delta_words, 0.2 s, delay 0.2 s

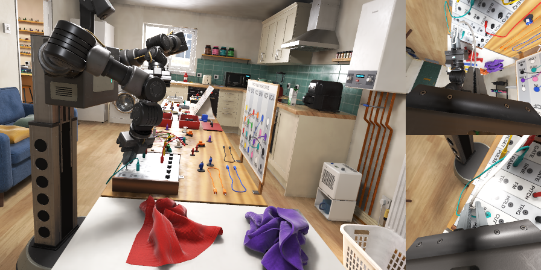R -229 332 910, -35 87 35, 72 1 70, 12. L -165 124 1069, 18 71 -68, 97 0 25, 3. Base. Camera 1215, 2 23 97, 100 -10 0

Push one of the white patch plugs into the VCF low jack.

R down 15 tipaway 0 close 12 L right 0 close 3
